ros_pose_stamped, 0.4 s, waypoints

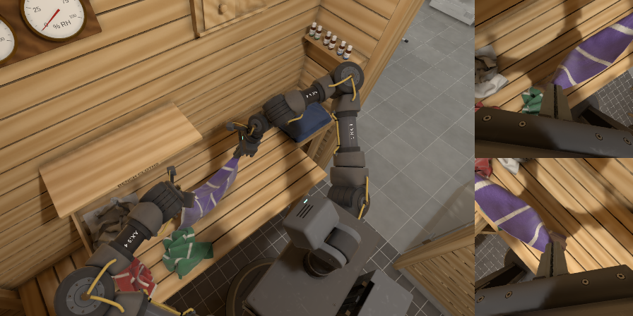R 485 -201 312, 27 28 -92, 73 -68 0, 2. L 502 63 311, 22 -33 -92, -83 -56 0, 3. Base. Camera 122 238 1189, 34 -41 -85, -75 -66 2
right_pose: {position: {x: 0.4850, y: -0.2006, z: 0.3118}, orientation: {x: -0.899, y: -0.390, z: -0.185, w: 0.078}}
right_gripper: {position: 0.0020}
left_pose: {position: {x: 0.5021, y: 0.0631, z: 0.3113}, orientation: {x: 0.865, y: -0.461, z: 0.176, w: 0.095}}
left_gripper: {position: 0.0026}
base: {forward: 0.0000, left: 0.0000, turn_left: 0.000}

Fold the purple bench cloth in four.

right_pose: {position: {x: 0.4819, y: -0.2002, z: 0.3411}, orientation: {x: -0.896, y: -0.401, z: -0.177, w: 0.074}}
right_gripper: {position: 0.0000}
left_pose: {position: {x: 0.4990, y: 0.0634, z: 0.3407}, orientation: {x: 0.864, y: -0.466, z: 0.167, w: 0.090}}
left_gripper: {position: 0.0009}
base: {forward: 0.0000, left: 0.0000, turn_left: 0.001}
